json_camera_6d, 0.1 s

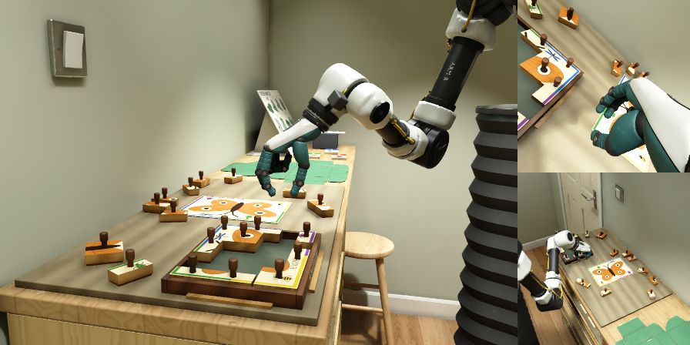R 46 32 849, -3 99 15, -100 -4 6, 26, tips 15 26 124, 24 67 125, 6 68 125, -10 41 66, -21 39 59. Base. Camera 277, 1 -98 -19
{"arm": {"position": [0.046, 0.032, 0.849], "rotation": [-0.067, 0.144, -0.987, -0.997, -0.038, 0.062], "gripper": 0.026, "thumb": [0.015, 0.026, 0.124], "index": [0.024, 0.067, 0.125], "middle": [0.006, 0.068, 0.125], "ring": [-0.010, 0.041, 0.066], "little": [-0.021, 0.039, 0.059]}, "base": [0.000, 0.000, 0.000]}

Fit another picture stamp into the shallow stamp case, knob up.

{"arm": {"position": [0.031, 0.021, 0.902], "rotation": [-0.315, 0.140, -0.939, -0.949, -0.074, 0.307], "gripper": 0.027, "thumb": [0.015, 0.026, 0.124], "index": [0.023, 0.068, 0.125], "middle": [0.006, 0.068, 0.125], "ring": [-0.010, 0.041, 0.066], "little": [-0.022, 0.039, 0.060]}, "base": [0.000, 0.000, 0.000]}
